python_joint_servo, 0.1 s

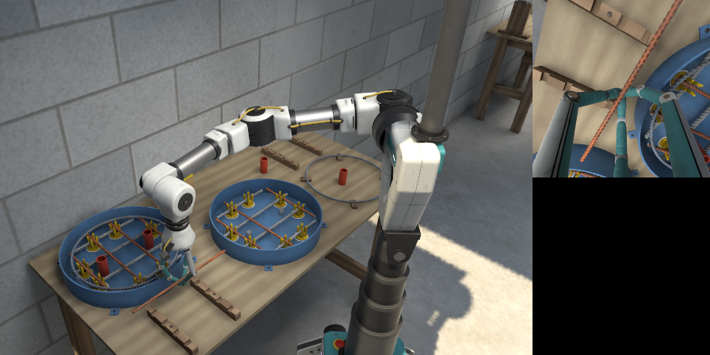R joints 84 0 -89 55 -97 86 -83, 592 140 68, 1 0 -100, 74 -67 0, 0, tips 0 -4 199, 4 3 200, -4 3 199. Torso joints 370. Base. Camera 354 1060 1073, 2 -82 -57, -100 -5 4
arm.servo_j([1.466, 0.002, -1.555, 0.956, -1.697, 1.501, -1.449])
arm.gripper.move(0.000)
arm.move_thumb(0.000, -0.004, 0.199)
arm.move_index(0.004, 0.003, 0.200)
arm.move_middle(-0.004, 0.003, 0.199)
torso.move(0.370)
base.move(0.000, 0.000, 0.000)

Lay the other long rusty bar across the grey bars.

arm.servo_j([1.487, 0.151, -1.542, 1.199, -1.678, 1.542, -1.193])
arm.gripper.move(0.016)
arm.move_thumb(0.000, 0.011, 0.194)
arm.move_index(-0.014, -0.009, 0.191)
arm.move_middle(0.014, -0.009, 0.191)
